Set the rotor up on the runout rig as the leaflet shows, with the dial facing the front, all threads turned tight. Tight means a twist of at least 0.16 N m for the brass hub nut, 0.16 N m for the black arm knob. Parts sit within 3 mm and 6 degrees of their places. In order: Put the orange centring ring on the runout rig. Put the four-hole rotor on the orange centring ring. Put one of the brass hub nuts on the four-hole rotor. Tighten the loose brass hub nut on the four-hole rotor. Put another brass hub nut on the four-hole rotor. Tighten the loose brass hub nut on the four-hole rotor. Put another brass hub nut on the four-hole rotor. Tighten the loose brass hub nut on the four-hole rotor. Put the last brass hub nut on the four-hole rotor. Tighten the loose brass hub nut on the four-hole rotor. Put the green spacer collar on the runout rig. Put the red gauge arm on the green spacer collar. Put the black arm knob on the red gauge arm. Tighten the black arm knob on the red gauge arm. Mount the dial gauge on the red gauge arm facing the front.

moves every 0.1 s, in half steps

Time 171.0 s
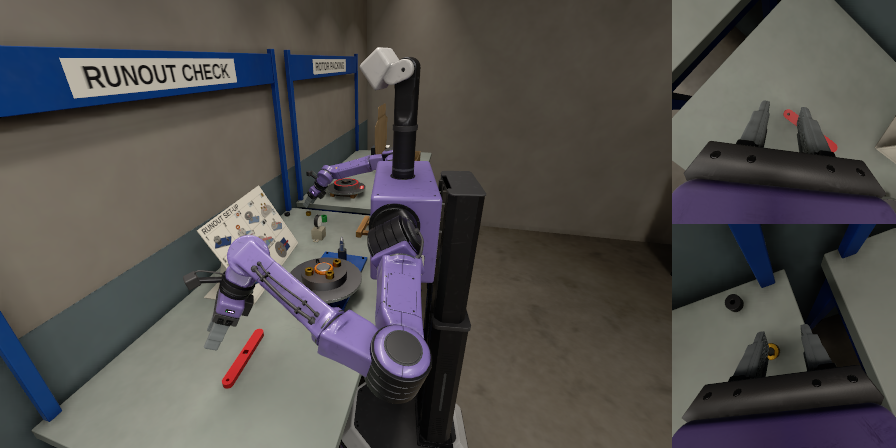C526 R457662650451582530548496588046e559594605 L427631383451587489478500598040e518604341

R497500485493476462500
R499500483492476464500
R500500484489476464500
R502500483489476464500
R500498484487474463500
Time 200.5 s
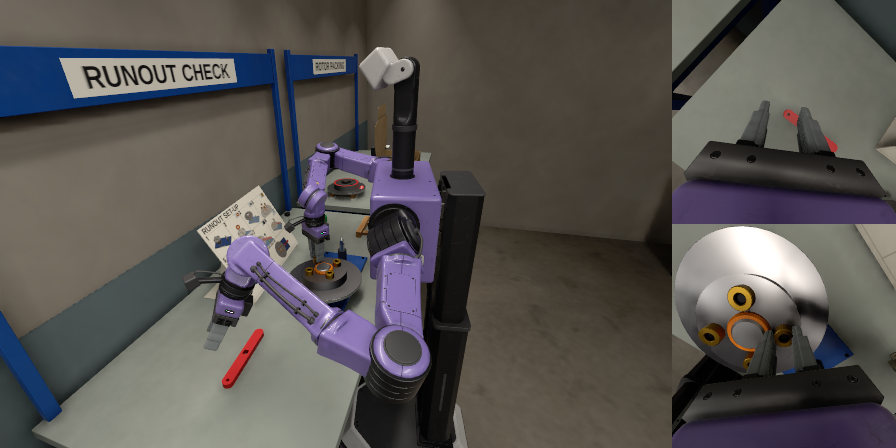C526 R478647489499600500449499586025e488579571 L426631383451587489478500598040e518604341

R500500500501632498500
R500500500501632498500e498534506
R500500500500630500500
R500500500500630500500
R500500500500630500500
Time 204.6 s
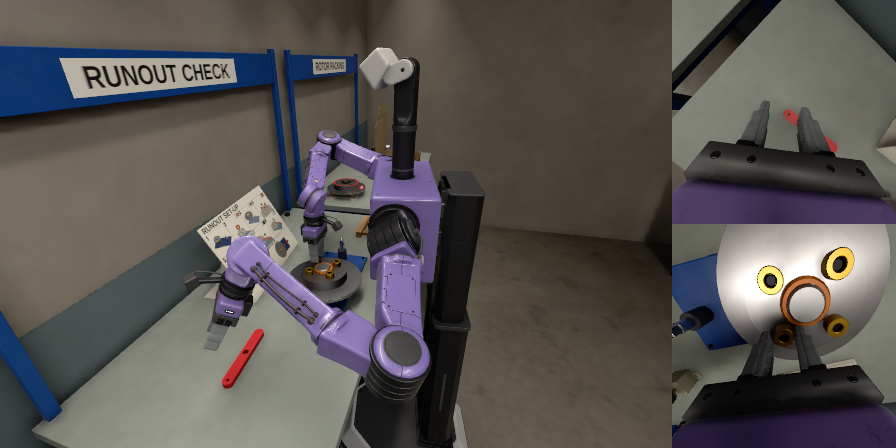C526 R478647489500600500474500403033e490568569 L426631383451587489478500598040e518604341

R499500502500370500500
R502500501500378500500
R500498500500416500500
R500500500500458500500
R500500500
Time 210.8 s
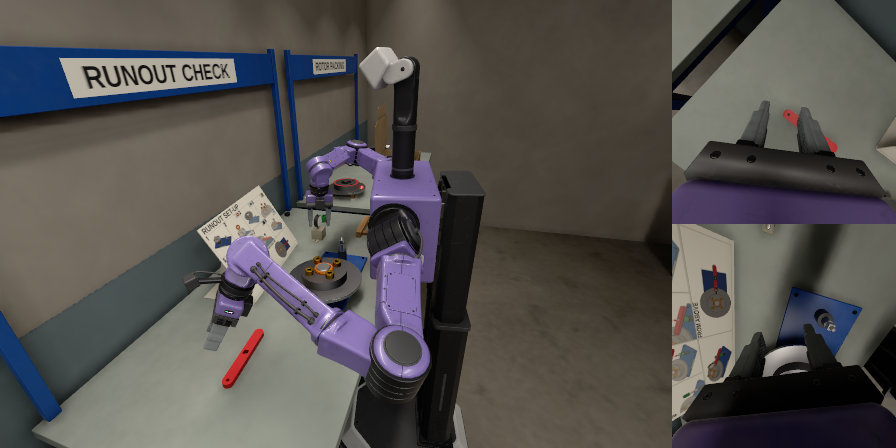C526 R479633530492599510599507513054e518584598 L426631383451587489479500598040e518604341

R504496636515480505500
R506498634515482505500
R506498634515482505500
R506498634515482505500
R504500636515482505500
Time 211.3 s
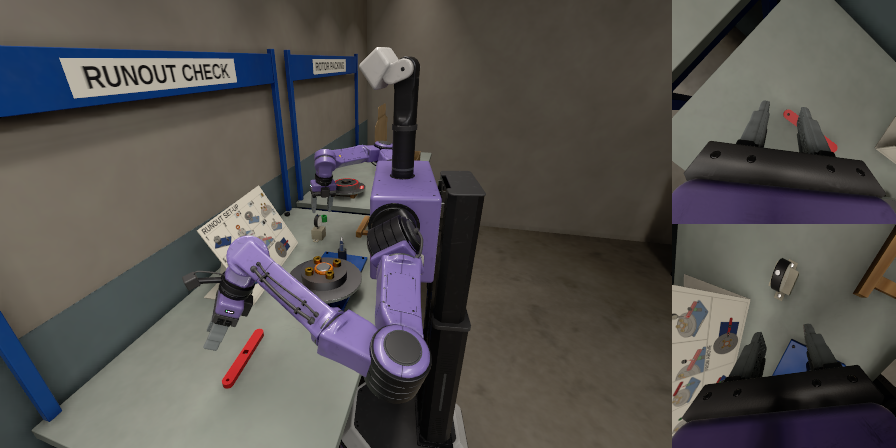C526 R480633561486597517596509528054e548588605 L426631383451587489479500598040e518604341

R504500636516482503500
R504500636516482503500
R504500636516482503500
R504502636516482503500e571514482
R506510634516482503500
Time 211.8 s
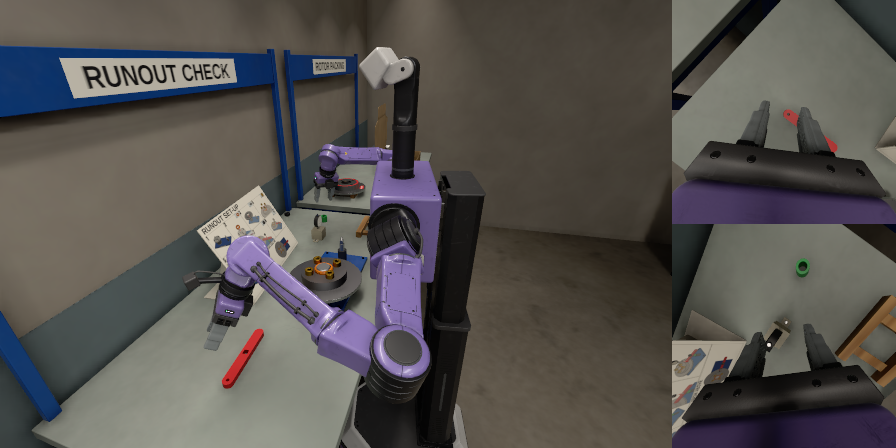C526 R481633592480595525590507542054e569594603 L426631383451587489479500598040e518604341

R506524631516482503500
R505544623516482503500
R504568612517482502500
R504588588517482502500
R502604559519482503500
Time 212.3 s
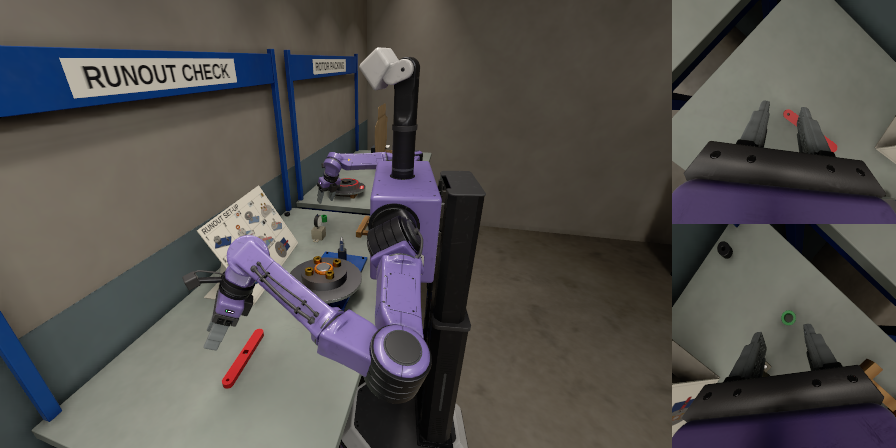C526 R481646616475591533583503555054e578596599 L426631383451587489479500598040e518604341

R501598533516484503500
R501576514513488503500
R500546506509492502500
R500522500
R500508500
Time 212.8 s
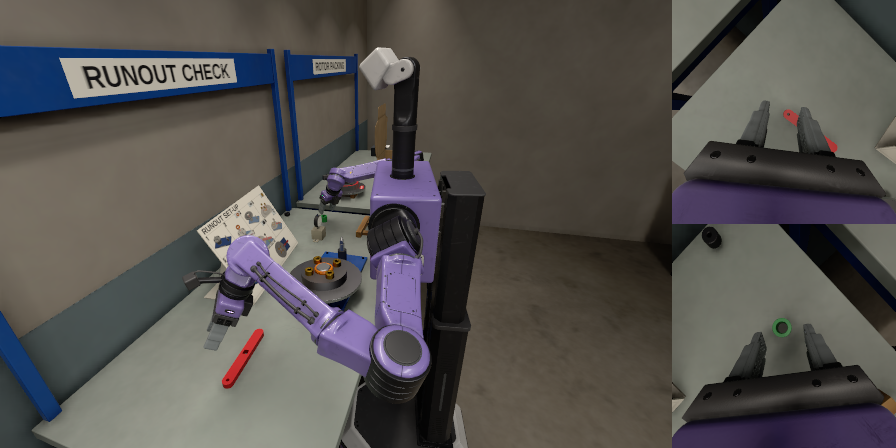C526 R481659619471588538579500561054e580597598 L426631383451587489478500598040e518604341

hold
hold
hold
R496510505
R491522508
R485540514498498499500
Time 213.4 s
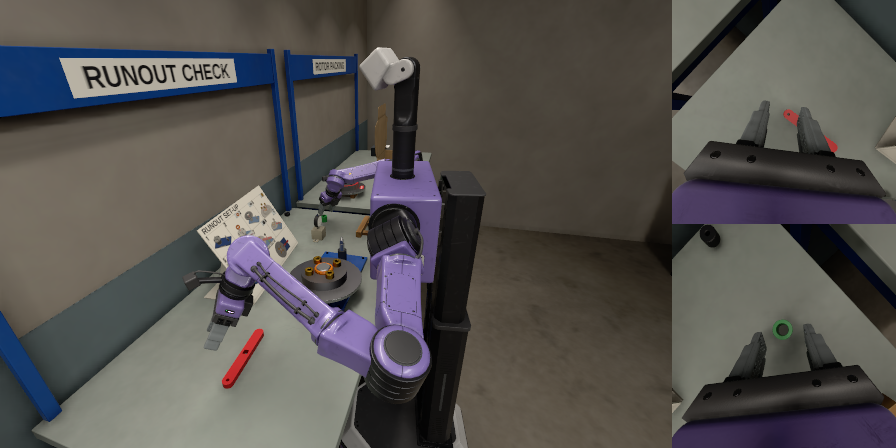C526 R480662620471588538579500561054e579597599 L427631383451587489478500598040e518604341

R482550518
R483546517
R485536514
R493520508
hold
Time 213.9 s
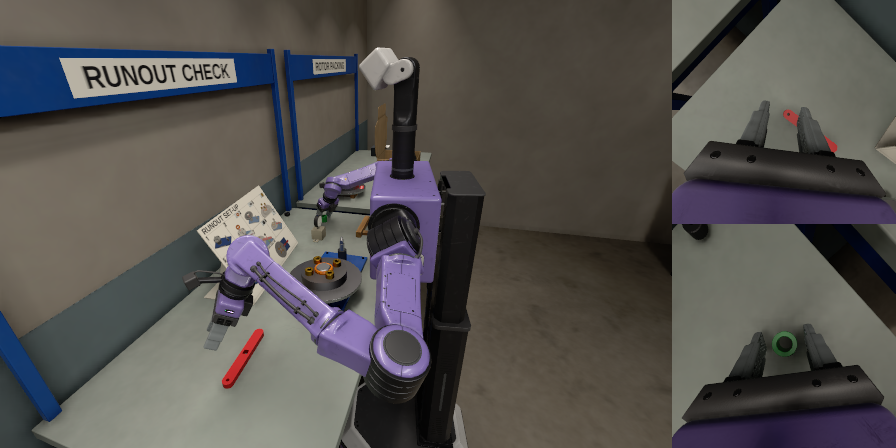C526 R477671623471588537578500562054e573597601 L426631383451587489478500598040e518604341

hold
hold
R500500500500498500467
hold
R500500500500500500500
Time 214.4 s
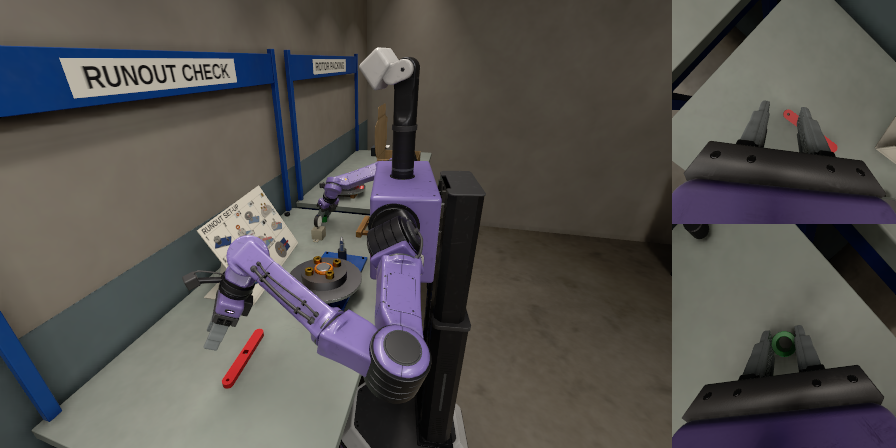C526 R477671623471588537578500563031e573597601 L426631383451587489478500598040e518604341

hold
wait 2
R498484499
R498466493
R491440474498494499500
R484420452497488497500
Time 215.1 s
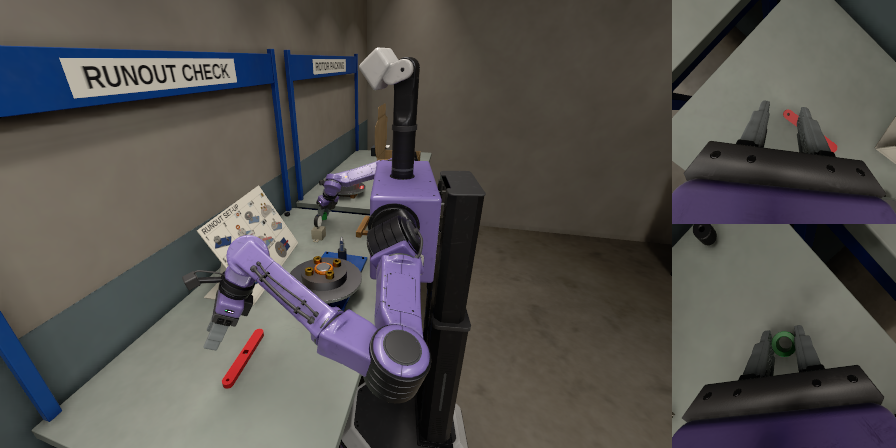C526 R477665622471588536578500563031e574597601 L426631383451587489478500598040e518604341

R478406434498480496500
R474404422497474495500
R472406416497468495500
R469412410495468493500
R466420402497468495500
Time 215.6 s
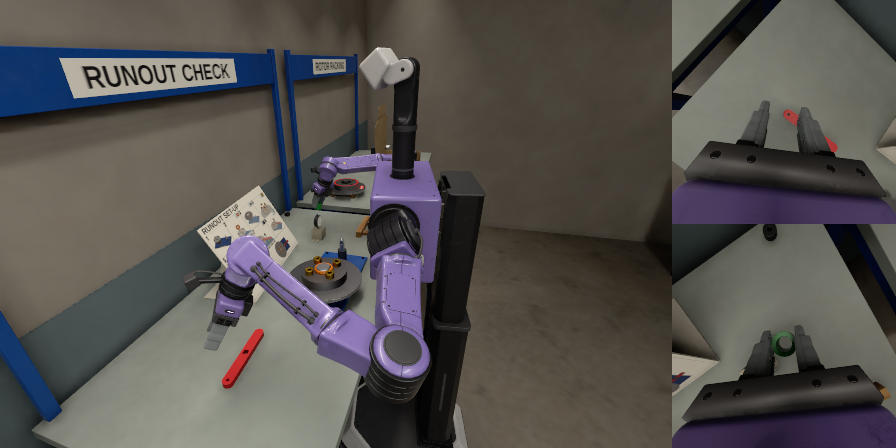C526 R471644604467590528563499577031e572596602 L426631383451587489478500598040e518604341

R464432392495468496500
R462446385497466497500
R461458380497466497500
R459472375497466497500
R459480375497468500500
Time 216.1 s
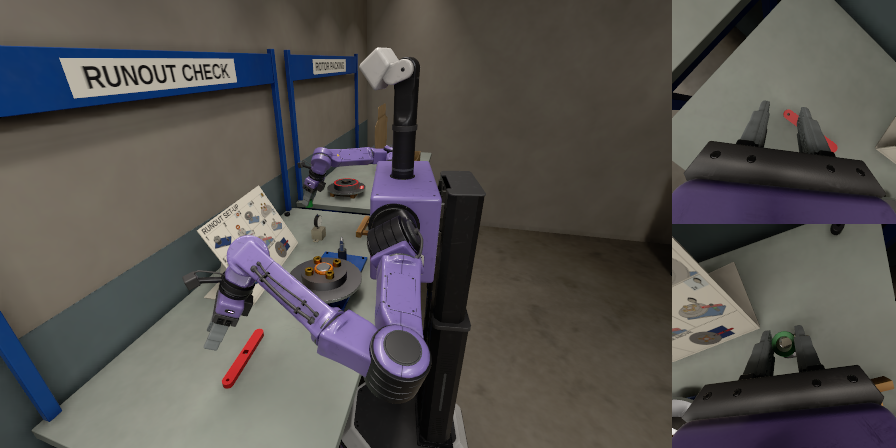C526 R463632578464592518541499591031e557591605 L426631383451587489478500598040e518604341

R458490374497468500500
R459496373496466502500e405478497
R459500373497466503500e404478492
R458502371497466503500e398478484
R456502373499468504500e395476475
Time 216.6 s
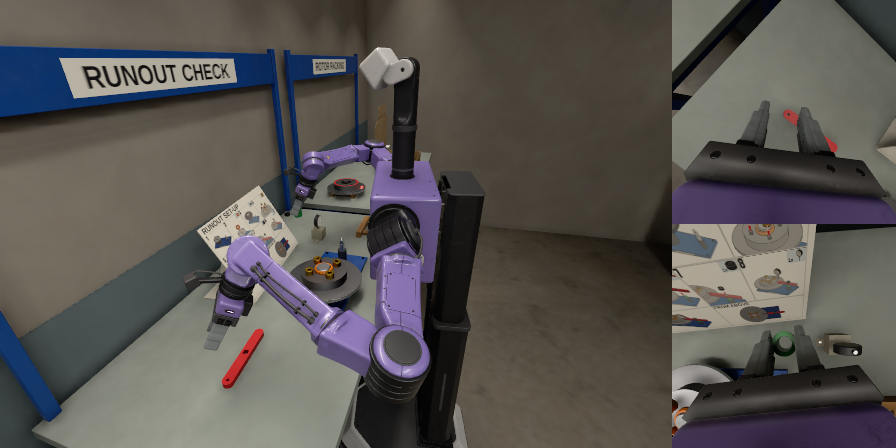C526 R453631550460591507517500599031e535585604 L426631383451587489478500598040e518604341

R458502371499468504500e396484471
R459504373498468506500
R459504373498468506500
R461504377499468507500
R464504385499468507500
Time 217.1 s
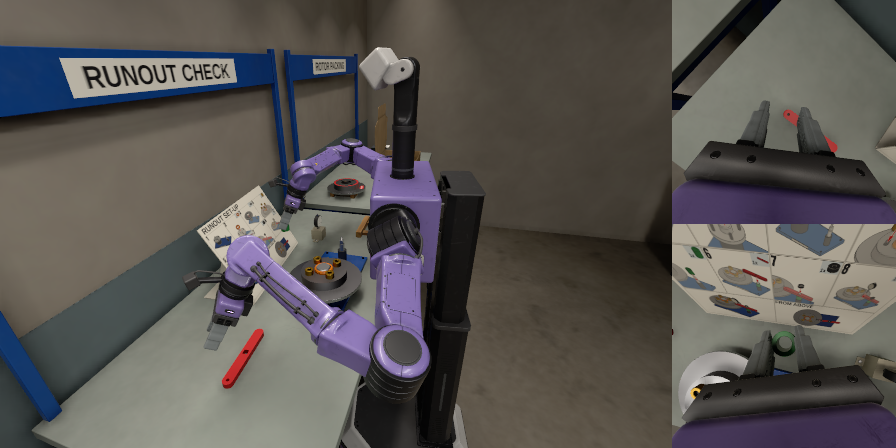C526 R444632521457590497492500600031e511581594 L426631383451587489478500598040e518604341

R470502409499472507500
R480502438498480506500
R488500468499488504500
hold
R498500499
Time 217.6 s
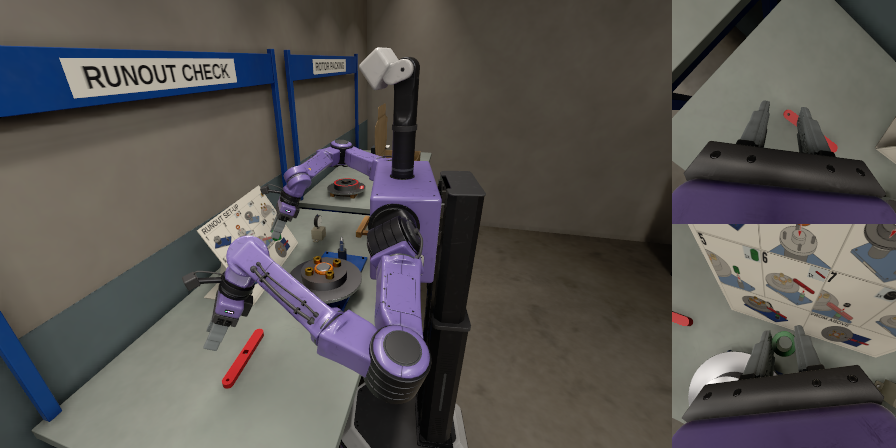C526 R440632507454588490477499597031e502581588 L426631383451587489478500598040e518604341

hold
hold
B496500497
B486500487
B471501475
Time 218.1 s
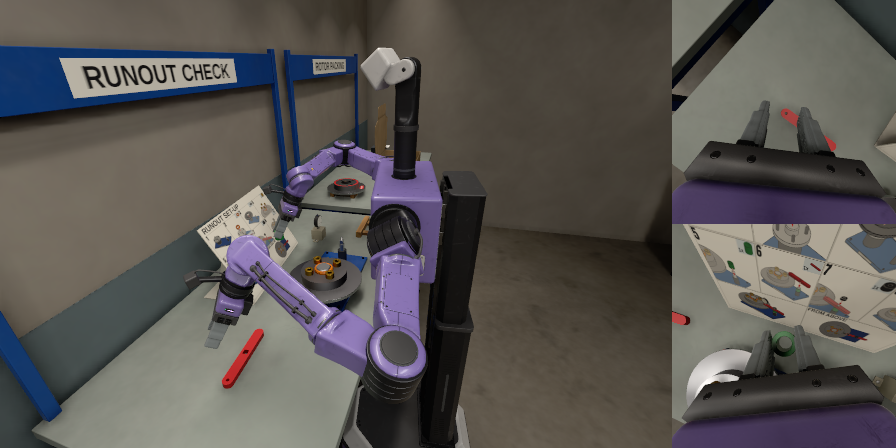C526 R443633510455589491480499598031e507581588 L426632386452587491482500598040e518604341

R510496503499500502500 L509494502 B458501465
L511492502 B448502459
B442502452
B441502450
L497502500 B446502454
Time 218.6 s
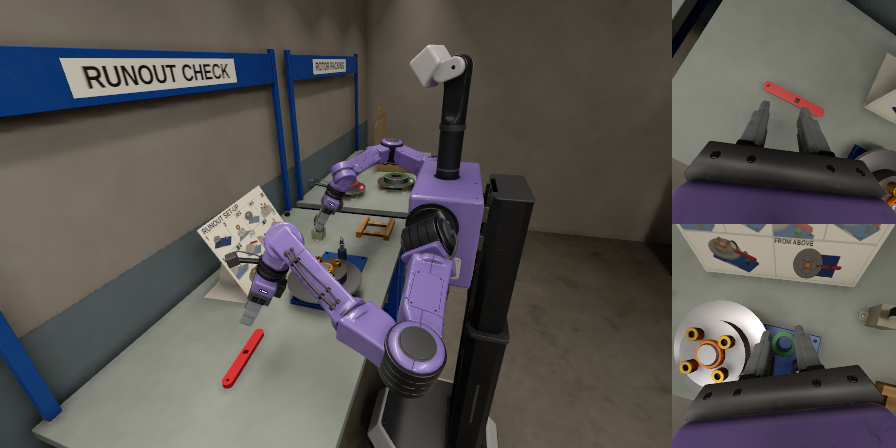C526 R481632521453588499497500600031e553581588 L444630402450587499498500600040e524604342

B455501460
B467501471
R494502500 L496504499 B481500483
L494504498
R490504499
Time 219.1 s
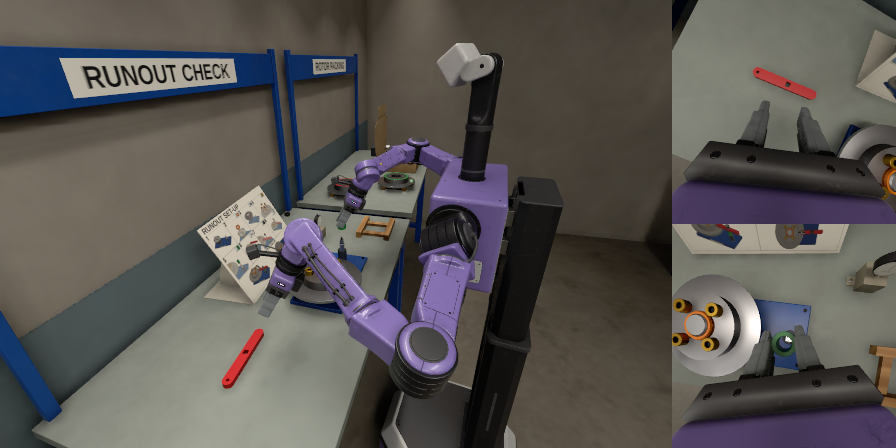C526 R497632524453588502504500600031e579581584 L451630407450587503505500600040e528604342

hold
R500500500
hold
hold
hold
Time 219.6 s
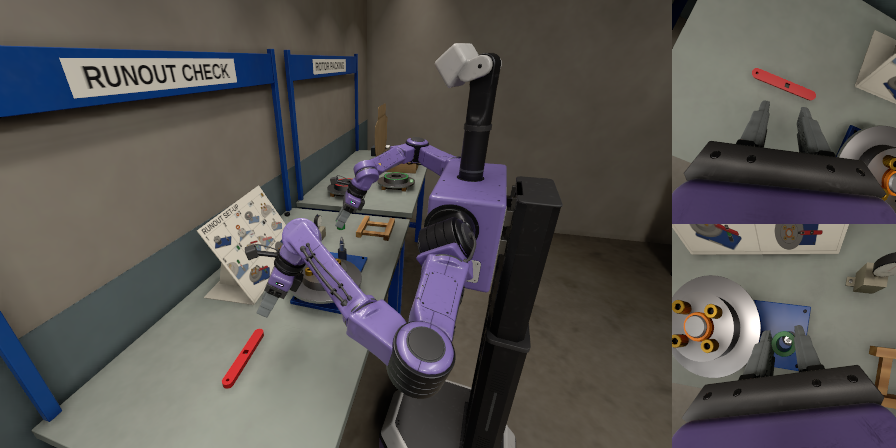C526 R497632524453588502504500600031e579581585 L451631408450587503506500600040e527604342

hold
hold
hold
hold
R502512501
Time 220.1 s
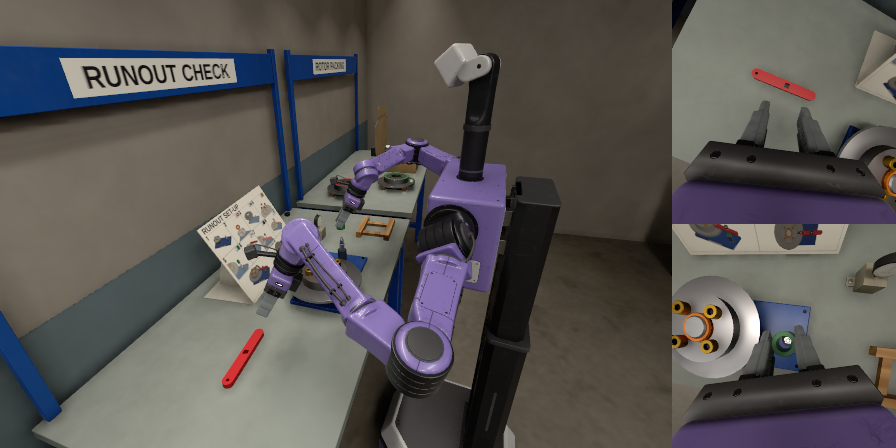C526 R497632524453588502504500600031e579581585 L450631408450587503506500600040e527604342

R502528501
R504544501
R504550501
R504546501
R502534501
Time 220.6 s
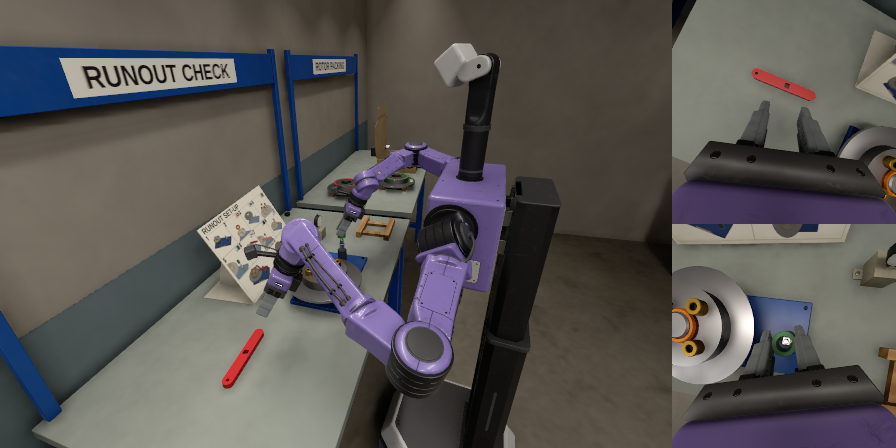C526 R497642524453588502504500600031e579585585 L450631408450587503506500600040e527604342

R500528500
R500526500
R500530500
R502534501
R500538500
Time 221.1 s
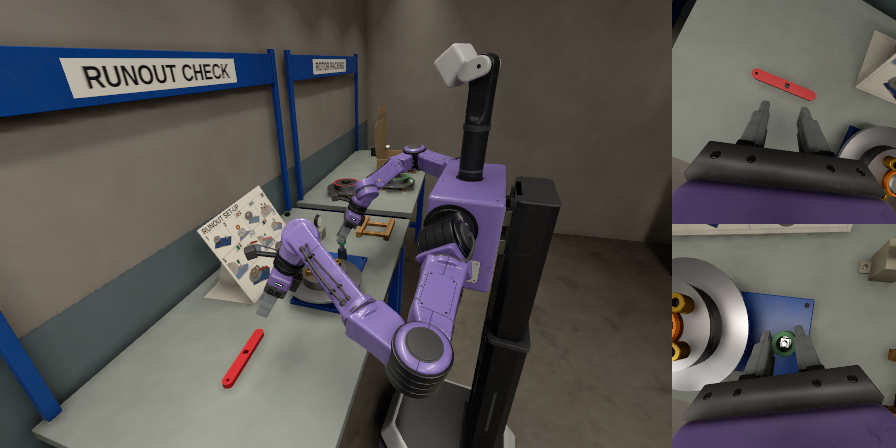C526 R497649524453588502504500600031e578588585 L450631408450587503506500600040e527604342

R501538498
R501536498
R500530500
R500518500
hold
